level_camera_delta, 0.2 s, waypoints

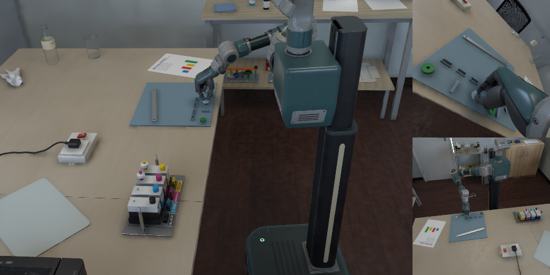R -53 973 1699, 1 100 0, -99 1 10, 0, tips 15 34 125, 16 54 126, 6 43 73, -10 40 65, -21 39 59. Base. Camera 1768, -3 57 82, 100 5 0

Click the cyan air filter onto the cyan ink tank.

R488442480t502515494i503484494m500500496r500500495l501501496 B500500500
